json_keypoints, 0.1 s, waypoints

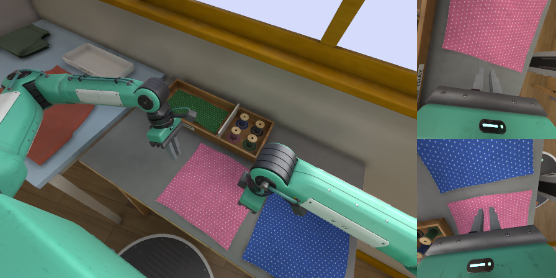R 418 -126 70, 0 0 -100, -100 2 0, 14. L 431 138 61, -14 -34 -93, -98 -10 19, 14. Base. Camera 203 -83 609, 51 24 -83, 51 -86 6
{"right": {"points": [417.6, -125.6, 190.2, 434.8, -125.8, 70.2, 401.2, -125.3, 70.1]}, "left": {"points": [448.0, 179.1, 172.5, 414.7, 136.4, 64.1, 447.6, 139.9, 57.9]}, "base": [0.0, 0.0, 0.000]}

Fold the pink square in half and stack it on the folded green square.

{"right": {"points": [417.3, -125.4, 189.2, 434.5, -125.7, 69.2, 400.8, -125.1, 69.1]}, "left": {"points": [439.8, 148.5, 178.6, 407.2, 115.2, 66.7, 440.4, 117.3, 61.5]}, "base": [-0.3, 0.3, 0.001]}
